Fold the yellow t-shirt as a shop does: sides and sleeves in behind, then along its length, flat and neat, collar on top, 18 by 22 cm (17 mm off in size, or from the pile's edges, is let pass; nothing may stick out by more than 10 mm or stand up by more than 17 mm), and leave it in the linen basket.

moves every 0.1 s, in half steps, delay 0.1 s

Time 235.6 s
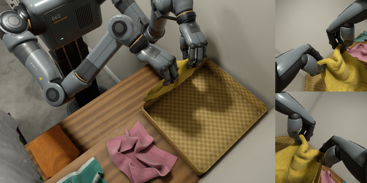C560 R531652352537590478573457446003t518537623i524557625m506557625r487549621e433680351 L548652366509590457463543582003t518462623i524443625m506442625r487449621e520699444

R506500505501492498500 L492498494500504500500
R505498506500492500500 L494500495501504498500
R504500505500494500500 L495500496
L497498498500502500500
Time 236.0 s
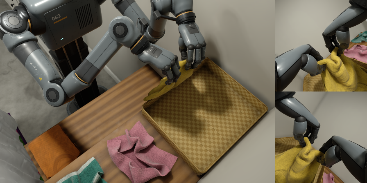C560 R533652353538591481576458451003t518537623i524557625m506557625r487549621e433680351 L547652365508590458466542584003t518462623i524443625m506442625r487449621e521699443

R502500501500498500500
R500498500
hold
hold
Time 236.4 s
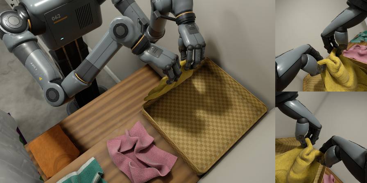C560 R533652353538591482577458452003t518537623i524557625m506557625r487549621e433680351 L547652365507590458466542584003t518462623i524443625m506442625r487449621e521698443

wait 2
B492500500
B477500500
B462500500
B453500500
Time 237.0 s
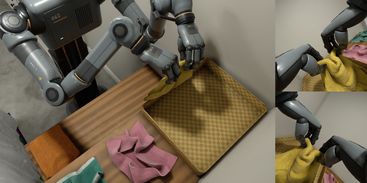C560 R531653356538591482577459451003t518537623i524557625m506557625r487549621e427680358 L545653367507591458466541584003t518462623i524443625m506442625r487449621e515698450

B452500501
L484492518 B457500501
R498498503 B470500501
B487500500
